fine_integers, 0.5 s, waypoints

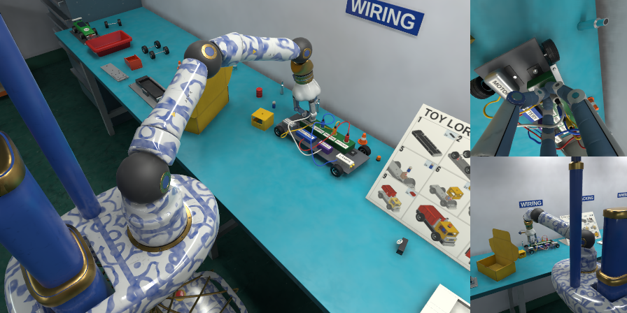R 691 83 68, 16 -15 -98, 56 -80 22, 3, tips 0 -6 145, 10 -4 147, -11 5 147. Base. Camera -70 -530 790, 42 59 -69, 79 -61 -5
69078,8307,6766,28064,8841,1571,324,0,-553,14479,1033,-449,14688,-1101,494,14721,0,0,0

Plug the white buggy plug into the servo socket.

68829,9051,6876,28054,8830,1542,0,0,-709,14326,295,-400,14067,-360,199,14112,-17,2,3
